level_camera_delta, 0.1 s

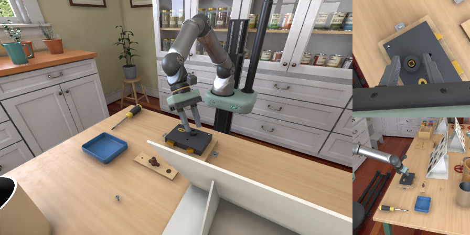R 55 323 470, 30 84 -44, -83 1 -56, 38. Base. Camera 397, -1 52 85, 100 1 0

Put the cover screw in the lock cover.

R492489491503524493500 B500500500
